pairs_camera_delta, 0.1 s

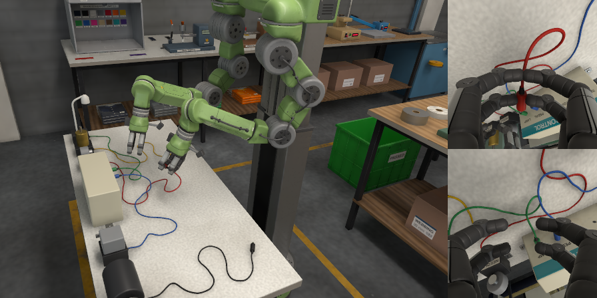R -340 16 1334, -19 95 25, 14 28 -95, 32, tips 18 -24 131, 18 24 131, -18 24 131, -18 -24 131. L -199 76 1242, -42 81 41, -29 31 -90, 0, tips 19 6 130, 18 -5 131, -18 -13 130, -18 11 130. Base. Camera 795, 5 -87 -50

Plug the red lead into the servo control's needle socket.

R: position x=+25 y=-18 z=+25 rotation rx=-5.7 ry=+10.5 rz=+9.3 grip=-1 thumb thumb_x=+0 thumb_y=+0 thumb_z=+0 index index_x=+0 index_y=+0 index_z=+0 middle middle_x=+0 middle_y=+0 middle_z=+0 ring ring_x=+0 ring_y=+0 ring_z=+0 | L: position x=-18 y=+20 z=-24 rotation rx=+4.8 ry=-10.5 rz=-9.4 thumb thumb_x=+0 thumb_y=-18 thumb_z=-14 index index_x=+0 index_y=+29 index_z=-26 middle middle_x=+0 middle_y=+27 middle_z=-20 ring ring_x=+0 ring_y=-26 ring_z=-20 | base forward=+0 left=+0 turn_left=+0.0
